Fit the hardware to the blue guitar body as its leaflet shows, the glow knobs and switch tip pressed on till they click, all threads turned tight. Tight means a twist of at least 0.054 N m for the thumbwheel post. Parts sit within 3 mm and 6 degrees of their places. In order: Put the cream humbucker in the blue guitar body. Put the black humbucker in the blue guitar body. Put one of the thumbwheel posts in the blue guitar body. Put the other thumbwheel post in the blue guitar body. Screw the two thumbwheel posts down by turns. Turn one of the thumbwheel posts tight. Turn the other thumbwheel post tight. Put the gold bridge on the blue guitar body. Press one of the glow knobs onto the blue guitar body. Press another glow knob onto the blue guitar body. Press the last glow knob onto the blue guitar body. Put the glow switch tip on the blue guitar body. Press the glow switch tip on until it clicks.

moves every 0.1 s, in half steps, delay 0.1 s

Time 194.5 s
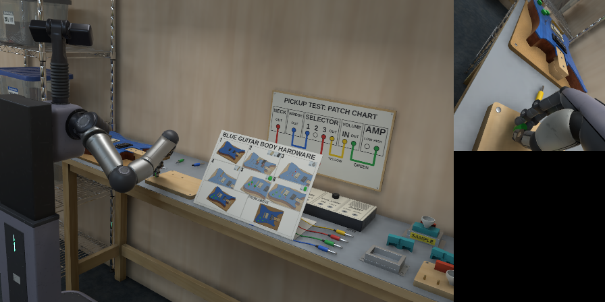C516 R442647671500600500451500587003t513530604i520545606m505547605r492534552e427624588

R484438574500530500500r500500498
R475446604500540500500
R469456624500546500500r500500498
R461462634502546500500
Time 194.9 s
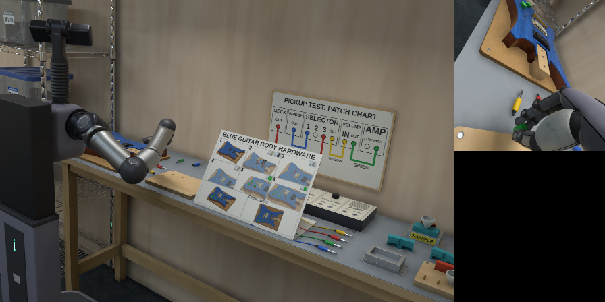C516 R440638682500600499465500594003t512530604i520545606m505547605r492534550e435617592

R455468636502544500500
R439474632502542500500r500501499
R421480624502540500500
R405486615502538500500
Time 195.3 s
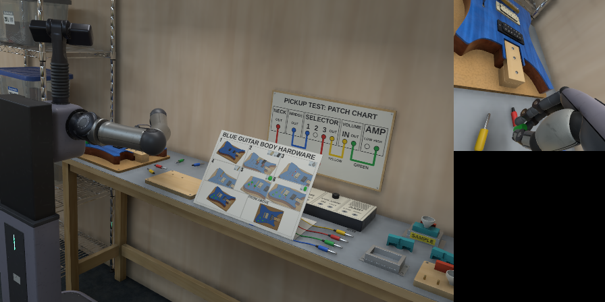C516 R433633703500600499488501599003t512530604i520545606m505547605r492534548e448595605

R393490609504534500500
R385492601504534502500i499494498r500501499
R377494591502536502500
R366494573502538502500
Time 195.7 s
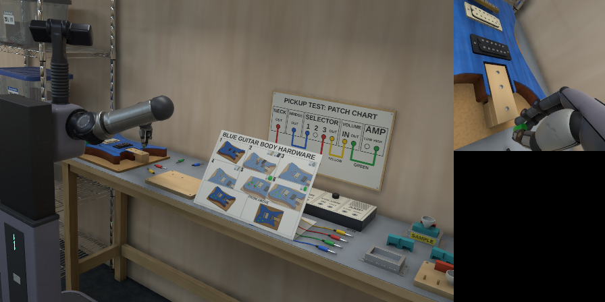C516 R418631720501600499508501600003t513530604i521545606m505547605r492535547e451569629

R358496555502540500500e433426664
R354496535502542500500e419438654
R358496523502544500500e405448641
R368496513502548502500e395454627
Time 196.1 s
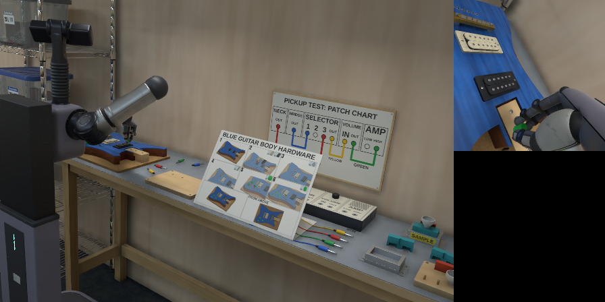C516 R397630728501600499529501596003t513530604i521544606m505547605r492536547e441556655

R378496509502548502500e389464611
R388496521502548502500e385478603
R396496537502546500500e385490595
R406500549500542500500e389504589
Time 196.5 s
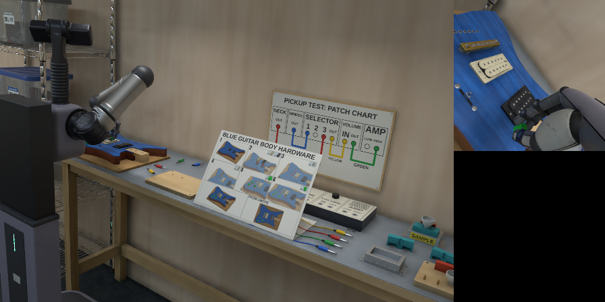C516 R378629731500600500553500585003t513530604i521544606m505547605r492536547e425549674

R418504556500536500500e400514577
R436518548500528500500e420522562
R456528536502520500500
R474526520
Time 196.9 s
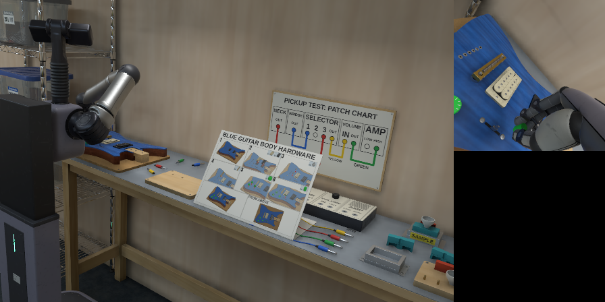C516 R366631739500600500568500573003t513530604i521544606m505547605r492536547e408550687

hold
R496506502500502502500t502507498i498496499m500496499
hold
Ri498495498
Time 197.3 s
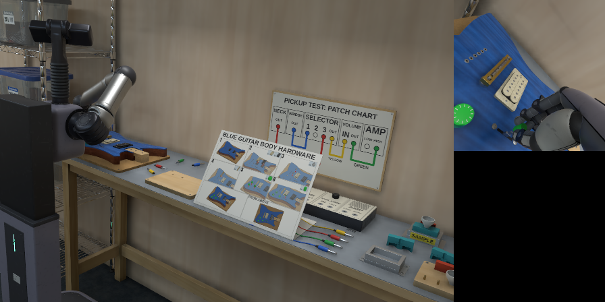C516 R363633741500600500571500571003t513530604i521545606m506547605r492536547e404553691

R500500500500500500500m499496498
hold
R500504500t500508497
R500508498
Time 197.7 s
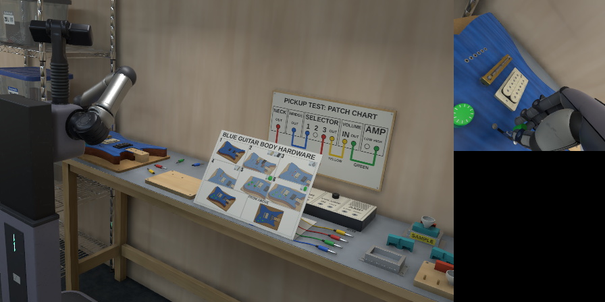C516 R363634741500600500571500571003t513530604i520545606m505546605r492536547e404553691

R500512498t500509497
R500512498t501509497
R500510500
hold
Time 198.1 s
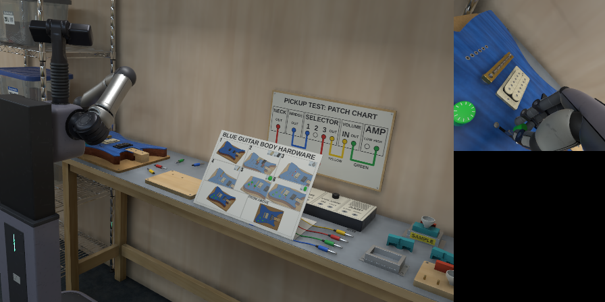C516 R364635741500600500571500571003t513530604i520545606m505546605r492536547e404553691

R498504500
R498504500
hold
Rt501509497m500496498
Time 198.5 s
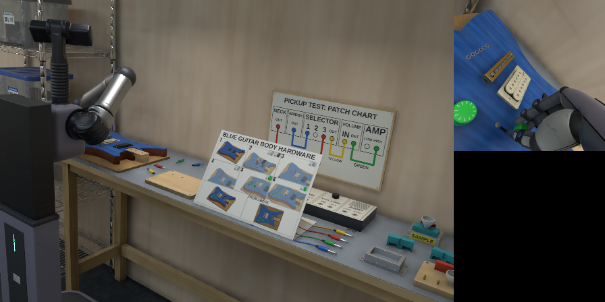C516 R363636741500600500571500571003t513530604i520545606m505546605r492536547e403554691

Rt501510497i498494498
Rt501511497m500495498
hold
hold
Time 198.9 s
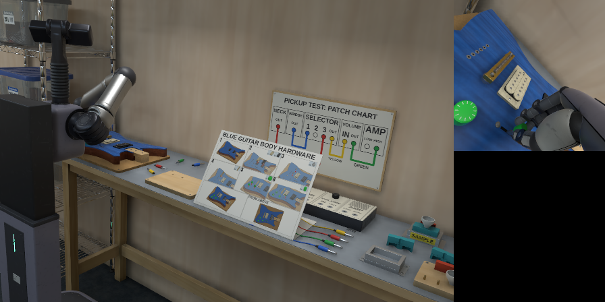C516 R363636741500600500571500571003t513530604i520545606m505546605r492536547e403554691

R500500500500498500500
R502500500500484500500
R502500502500470500500
R502500500500458500500
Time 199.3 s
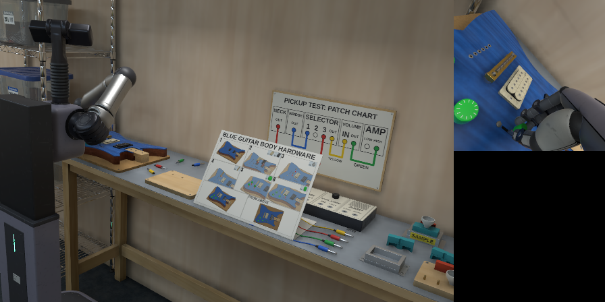C516 R363637741500600500568500573003t513530604i520545606m505546605r492536547e404554691

R502500496500452500500
R498500494500450500500
R496500494500448500500
R494500498500448500500
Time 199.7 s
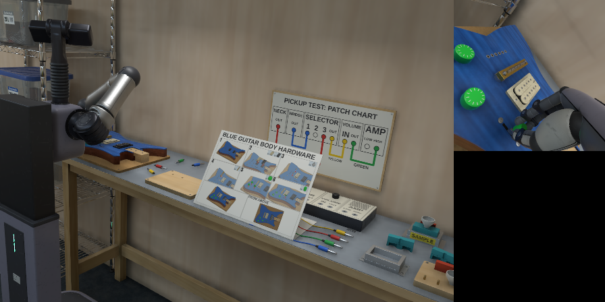C516 R363637741500600500548500588003t513530604i520545606m505546605r492536547e408553689

R496500502500448500500t499510496i499493497
R500500504500448500500
R502500504500448500500
R502500500500448500500t497509497i498495498m500498498
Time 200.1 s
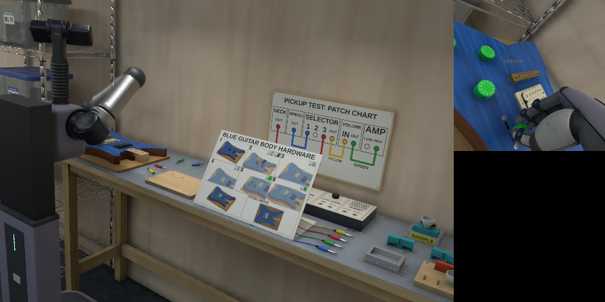C516 R364637741500600500521500598002t514530604i521545606m505545605r492536547e414553686

R502500496500450500500t497507498m500499499
R498500494500450500500t497509497
R496502494500450500500i498493498m500498499
R494502496500458500500t496510496i498492497
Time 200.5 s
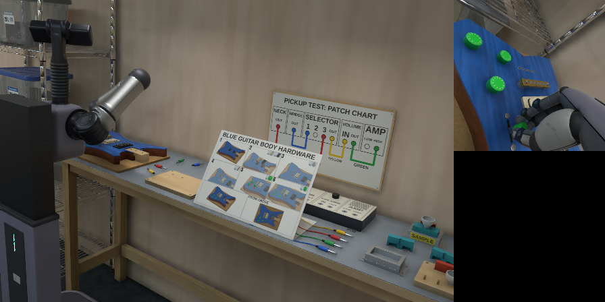C516 R364637740500600500494500600002t515531604i520547606m505545604r492536547e420554683

R500500500500508500500t496507497
Rt495507498
R498498500
hold
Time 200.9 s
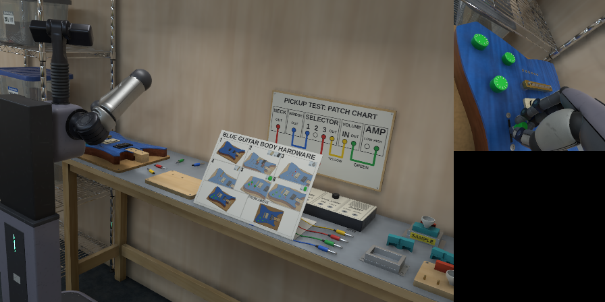C516 R364637740500600500491500600002t514531604i520546606m504545604r492536547e421554682

hold
R498498500500516500500t495508497i498493498m501499500
R498500502500530500500t496506497
R498500502500544500500t496505498i499494498m501500500
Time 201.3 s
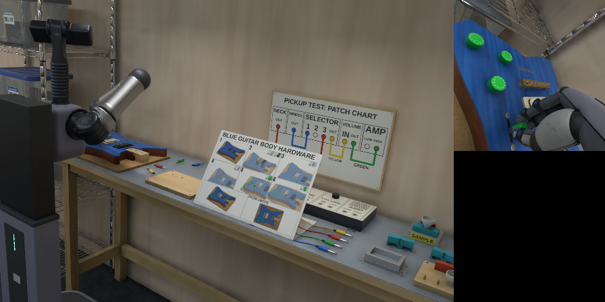C516 R364637740500600500497500600002t514531604i520547606m505545605r492536547e420553683

R498502502500548500500t497504498r500500501
R498502500500546500500i499495498
R498504500500542500500t498504499r500500502
R498506500500536500500t501504499e472502518
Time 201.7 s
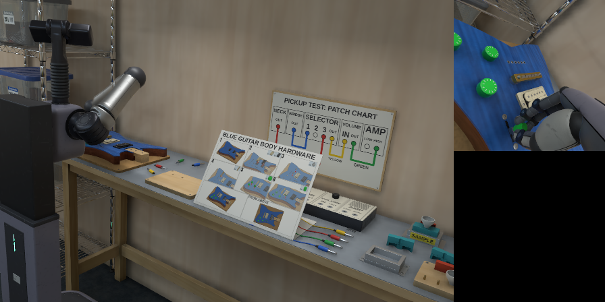C516 R364637740500600500522500598003t512530604i521545606m505546605r492536548e415552685

R498506500500530500500
R498504500500520500500i499497499r500499501
R500502500r500499501
Rr500499501
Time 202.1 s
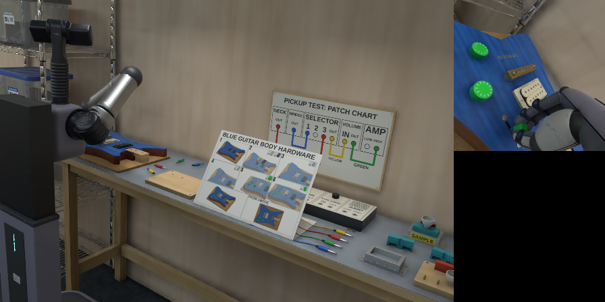C516 R363638741500600500537500593004t513530604i521545606m505546605r492535549e411552687

R500500500500502498500t500504499r500500501
hold
hold
R498500500500500500500
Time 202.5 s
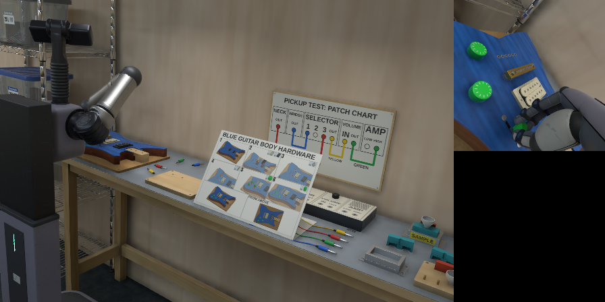C516 R364638741500600500538500593004t513530604i521545606m506546605r492535550e410552688

hold
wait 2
R500502498
hold
hold
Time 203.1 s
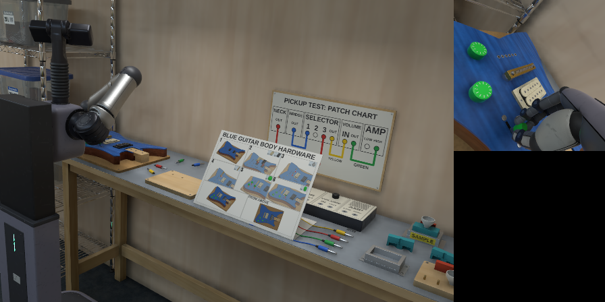C516 R364638741500600500538500593004t513530604i521545606m506546605r492535550e410552688

R498502498
hold
hold
R498500498t500503499i499498499
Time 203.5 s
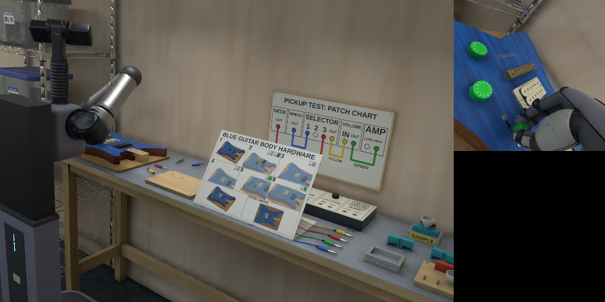C516 R364638740500600500538500593003t513530604i521545606m506546605r492535550e410552688

Rt500501500i500499500m500499500
R498498498t500499500i500501500m500501500
R500496500t500497500i500502500m500502500
R500496500t500496500i500503500m500504500
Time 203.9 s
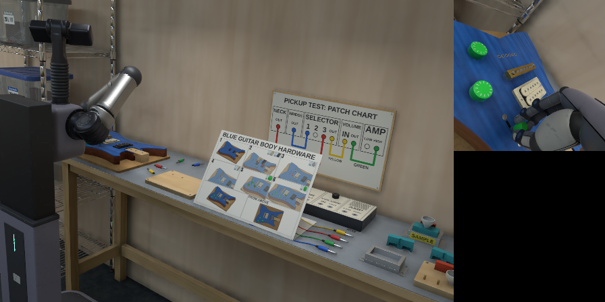C516 R363638740500600500538500593005t513529604i522546606m505547605r492535550e410552688

R500494500t500495500i500504500m500505500
R498484500t500492500i501512499m500511500r500499502
R498470500t500495500i499510499m500508500r500499504
R498456500i498506499
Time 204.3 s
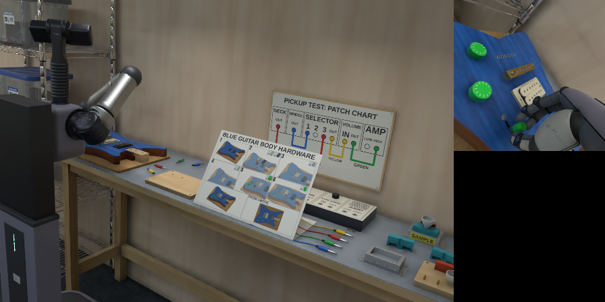C516 R363637740500600500538500593016t513524604i522552606m505553605r492535551e410552687

R500450500r500500503e512486478
R500460500i499500500
hold
hold
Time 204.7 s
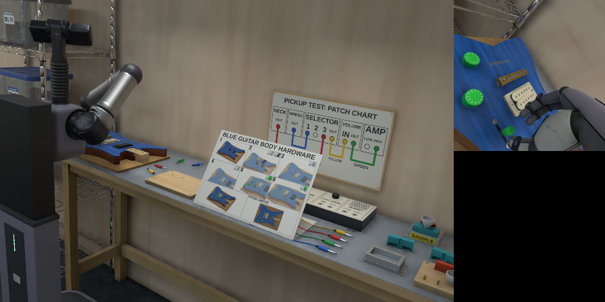C516 R363630740500600500538500593025t513521604i520558605m505558605r492534555e412549684

hold
hold
hold
Rt512504501i501510501m500504502r500500501
Rt533521494i502532497m500519504r500499513
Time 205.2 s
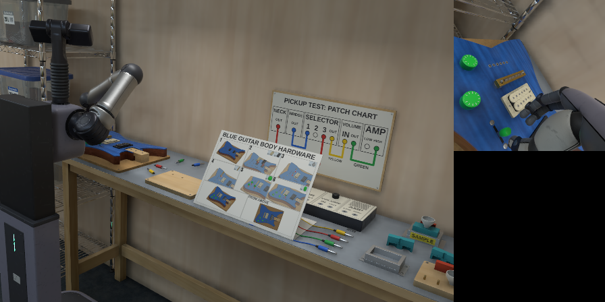C516 R364629740500600500538500593025t513521604i520558605m505558605r492534555e412549684

Rt542537481i502551485m499546498r497521540
Rt531549467i501546480m498558485r494564540
Rt503550462i500530481m498547479r494582515
Ri500513488m499522486r497565490
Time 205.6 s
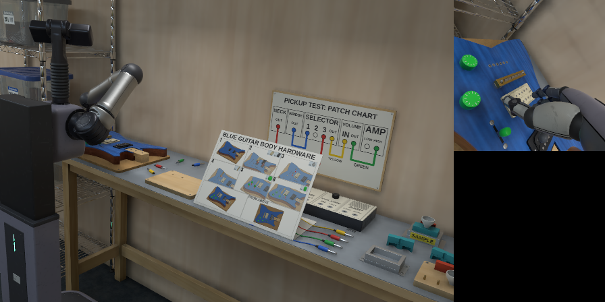C516 R364629740500600500538500593038t557553588i522606594m505602605r489553596e412549684

Rt491515488i500503497m500509492r499529484
Rt498500500i497491508m500498502r500508493
Rt498489508i492466521m499468515r501484509
Rt491477511i492440522m500427505r503441511
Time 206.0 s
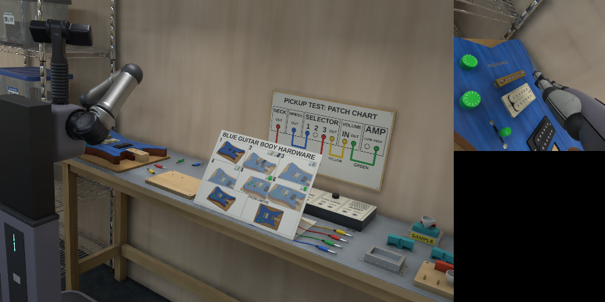C516 R364629740500600500538500593023t550585563i521616586m504625590r485617586e412549684

Rt480467508i496434511m501421474r506420482
Rt473464497i500456501m502448458r505438461
Rt479474495i501481498r503474460
Rt487484497i500496499
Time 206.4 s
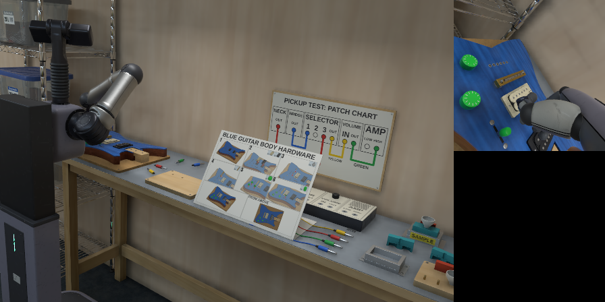C516 R364629740500600500538500593000t532554573i514547607m504540576r491537576e412549684

Rt494493497i500497499m500499496r500500493
Rt497498498i500498499
R498504498500494500500t498498498i500498499
R498510498500488500500i500499500r500500499
